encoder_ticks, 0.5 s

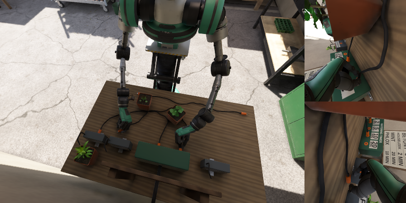R joints 10 18 -21 93 7 -34 -51, 574 -173 30, 68 -40 -62, 51 86 0, 16, tips 15 25 124, 15 69 125, 6 44 74, -10 40 66, -22 39 60. L joints 21 27 -20 83 63 -44 -110, 598 193 46, 78 8 -62, -1 99 10, 0, tips 18 -36 125, 26 -52 126, 7 -45 62, -10 -43 56, -22 -42 51. Torso joints 342. Base. Camera 795 106 837, -48 -15 -86, -24 97 -3
2160,2248,1806,3105,2124,1661,1472,16,15,25,124,15,69,125,6,44,74,-10,40,66,-22,39,60,2281,2356,1824,2987,2768,1550,800,0,18,-36,125,26,-52,126,7,-45,62,-10,-43,56,-22,-42,51,342,0,0,2048

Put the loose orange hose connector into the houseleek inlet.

2161,2239,1800,3062,2112,1700,1471,15,15,26,125,15,68,126,6,44,74,-10,40,66,-21,39,59,2278,2358,1823,2990,2769,1546,801,0,17,-54,119,20,-36,120,7,-44,63,-10,-43,56,-21,-42,51,342,0,0,2048
